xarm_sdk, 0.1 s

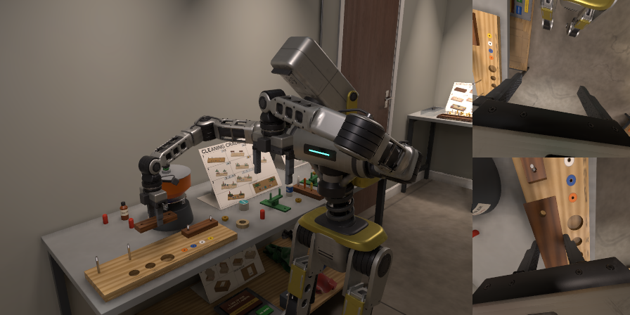R 436 -461 147, 0 0 -100, -1 100 0, 45. L 277 -38 392, 0 0 -100, 0 100 0, 110. Base. Camera 1009 653 773, -62 -72 -31, -75 66 -3
right.set_servo_cartesian([435.8, -461.0, 147.1, 179.9, 0.0, -179.5])
right.set_gripper_position(350)
left.set_servo_cartesian([277.2, -37.5, 392.0, -179.9, -0.1, -179.9])
left.set_gripper_position(850)
base.move(0.0, 0.0, 0.0)

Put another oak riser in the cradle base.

right.set_servo_cartesian([435.2, -461.0, 147.8, 179.9, 0.1, -179.5])
right.set_gripper_position(273)
left.set_servo_cartesian([276.4, -37.4, 392.2, -179.8, 0.0, -179.9])
base.move(49.5, 0.0, -0.1)
